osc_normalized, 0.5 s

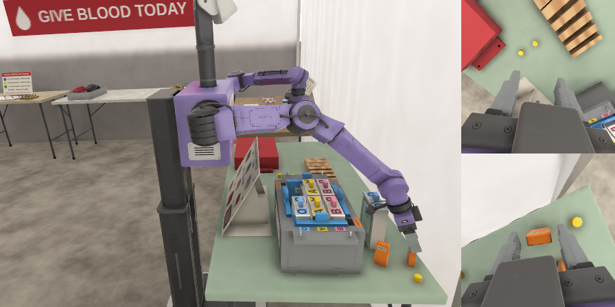R 702 -269 86, 40 -11 -91, -28 -96 0, 58. L 421 379 316, 0 0 -100, 64 -77 0, 54. Base. Camera 215 -1118 724, -8 93 -36, 100 7 -5

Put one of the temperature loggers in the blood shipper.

[0.000, 0.000, 0.000, 0.000, 0.000, 0.000, 0.60, 0.000, 0.000, 0.000, 0.000, 0.000, 0.000, -0.14, 0.000, 0.000, 0.000]
